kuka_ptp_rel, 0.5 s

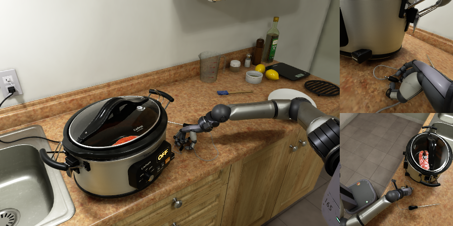R joints 131 110 45 111 -111 -42 57, 459 -399 919, 32 44 -84, 81 -59 0, 11, tips 15 22 91, 15 56 92, 6 36 63, -9 34 56. Torso joints 766. Camera 539 401 1597, -3 -84 -54, -100 3 1

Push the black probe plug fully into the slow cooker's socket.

PTP_REL {A1 0.03, A2 -0.34, A3 -0.48, A4 -0.28, A5 -0.11, A6 0.49, A7 0.23}
GRIP(11.4)
